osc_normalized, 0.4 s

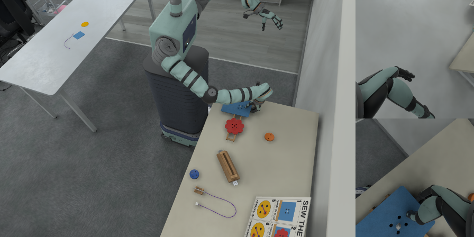R 502 -142 20, -71 -2 -70, 70 1 -71, 5, tips 13 30 104, 17 49 104, 4 48 103. L 499 239 300, 41 -9 -91, -89 19 -42, 81, tips 13 10 103, 18 -89 104, 3 -90 105. Base. Camera 549 -959 1149, -31 45 -84, 91 40 -12

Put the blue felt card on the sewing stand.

[-0.068, -0.004, 0.246, 0.000, 0.000, 0.000, 1.00, -0.002, -0.002, 0.007, 0.000, 0.000, 0.000, 0.000, -0.008, -0.005, 0.002, 0.002, -0.002, 0.000, 0.000, 0.000, -1.00, 0.000, 0.000, 0.000, 0.000, 0.000, 0.000, 0.000, 0.000, 0.000, 0.000, 0.000, 0.000]
